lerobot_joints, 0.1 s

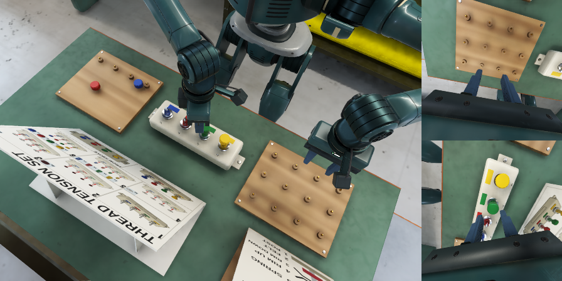R joints 120 1 -120 83 -54 69 126, 451 36 117, 0 0 -100, 86 51 0, 37. L joints 115 69 -108 111 -79 92 -138, 406 329 129, -1 -1 -100, 1 -100 1, 42. Torso joints 361. Base. Camera 733 225 706, -38 -21 -90, -53 85 3
{"right_j1.pos": 119.9, "right_j2.pos": 1.3, "right_j3.pos": -119.9, "right_j4.pos": 82.8, "right_j5.pos": -54.1, "right_j6.pos": 69.0, "right_j7.pos": 125.9, "right_grip.pos": 34, "left_j1.pos": 115.0, "left_j2.pos": 69.1, "left_j3.pos": -108.1, "left_j4.pos": 111.4, "left_j5.pos": -79.5, "left_j6.pos": 92.0, "left_j7.pos": -138.4, "left_grip.pos": 39, "t1.pos": 360.6, "forward.pos": 0.0, "left.pos": 0.0, "turn_left.pos": 0.0}

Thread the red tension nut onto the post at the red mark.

{"right_j1.pos": 119.2, "right_j2.pos": 10.9, "right_j3.pos": -118.2, "right_j4.pos": 89.5, "right_j5.pos": -59.3, "right_j6.pos": 70.9, "right_j7.pos": 102.4, "right_grip.pos": 34, "left_j1.pos": 115.0, "left_j2.pos": 69.1, "left_j3.pos": -108.1, "left_j4.pos": 111.5, "left_j5.pos": -79.5, "left_j6.pos": 92.0, "left_j7.pos": -138.4, "left_grip.pos": 39, "t1.pos": 360.5, "forward.pos": -0.2, "left.pos": -0.1, "turn_left.pos": 0.0}
